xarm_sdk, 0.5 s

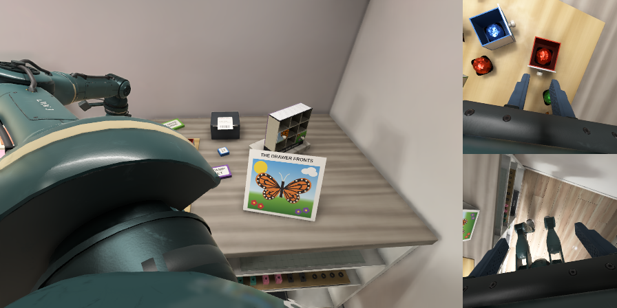R 403 -106 351, 0 0 -100, 0 -100 0, 110. L 45 789 72, -33 13 -94, 38 93 0, 34. Base. Head 57 40. Camera 76 71 504, 42 64 -65, 84 -55 0
right.set_servo_cartesian([403.0, -105.9, 351.1, -179.9, 0.0, -0.1])
right.set_gripper_position(850)
left.set_servo_cartesian([44.8, 788.9, 71.8, -179.9, -20.6, 157.9])
left.set_gripper_position(260)
base.move(0.0, 0.0, 0.0)
head.move(56.6, 40.4)

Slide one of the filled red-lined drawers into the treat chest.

right.set_servo_cartesian([403.1, -105.9, 351.0, -179.9, 0.0, -0.1])
left.set_servo_cartesian([42.3, 790.1, 62.2, -180.0, -20.7, 157.8])
left.set_gripper_position(137)
base.move(-0.2, 0.1, 0.0)
